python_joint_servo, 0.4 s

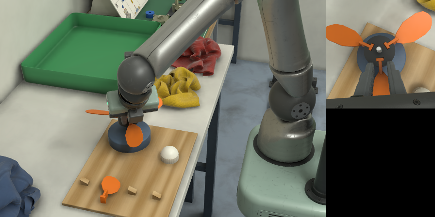R joints -27 11 18 113 -36 69 -58, 412 189 102, 26 -44 -86, -87 -49 0, 20. Torso joints 397. Camera 74 1066 816, 22 -77 -59, -96 -27 -1
arm.servo_j([-0.465, 0.192, 0.306, 1.979, -0.623, 1.200, -1.019])
arm.gripper.move(0.020)
torso.move(0.397)

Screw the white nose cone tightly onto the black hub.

arm.servo_j([-0.427, 0.124, 0.333, 1.976, -0.522, 1.211, -1.301])
arm.gripper.move(0.058)
